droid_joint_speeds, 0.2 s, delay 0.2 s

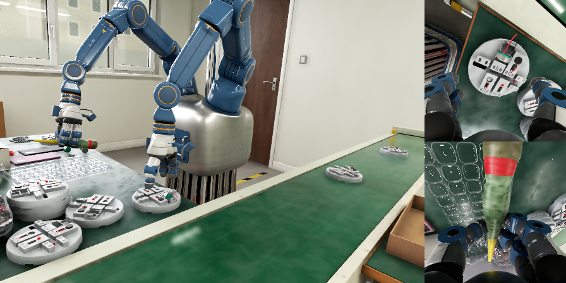R joints -25 62 -27 87 -141 -25 66, 590 -34 109, 26 25 -93, -4 97 24, 14, tips 0 -21 114, 15 19 116, -15 12 119. L joints 22 45 5 107 118 -27 66, 470 301 70, 11 6 -99, 86 50 13, 105, tips 0 64 116, 16 -63 118, -16 -63 117. Torso joints 192. Camera 929 907 360, -71 -66 -24, -69 72 8

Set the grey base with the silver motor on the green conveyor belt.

[-0.15, 0.48, -0.47, -0.55, 0.05, -0.68, 0.19, 1.00, 0.000, 0.000, 0.000, 0.000, 0.000, 0.000, 0.000, 0.000, 0.000, -0.01, -0.01, 0.00, 0.01, 0.00, -0.01, 0.01, 0.08, 0.000, 0.000, 0.000, 0.000, 0.000, 0.000, 0.000, 0.000, 0.000, -0.003]
